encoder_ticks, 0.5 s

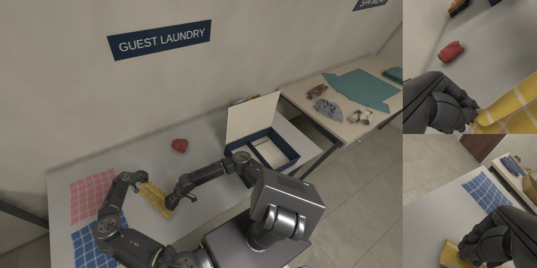R joints 65 8 -95 90 75 -46 -17, 380 154 100, 0 0 -100, -13 99 0, 0, tips 11 36 105, 19 43 106, 3 41 107, -10 38 102, -23 40 92. L joints 74 43 -101 62 127 -41 -62, 598 240 88, -3 -3 -100, -51 86 -1, 0, tips 12 -44 102, 19 -44 106, 3 -41 105, -11 -38 102, -23 -40 92. Torso joints 801. Base. Camera 51 213 1116, 54 -33 -77, -47 -88 5
2789,2142,968,3075,2901,1524,1853,0,11,36,105,19,43,106,3,41,107,-10,38,102,-23,40,92,2891,2536,894,2756,3496,1579,1348,0,12,-44,102,19,-44,106,3,-41,105,-11,-38,102,-23,-40,92,801,0,0,2048

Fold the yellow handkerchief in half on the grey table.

2814,2052,989,3027,2909,1486,1885,0,14,50,100,17,35,103,3,36,104,-11,39,102,-23,41,92,2897,2629,921,2793,3493,1536,1323,0,20,-78,74,14,-15,88,5,-29,97,-11,-38,102,-23,-40,92,801,0,0,2048
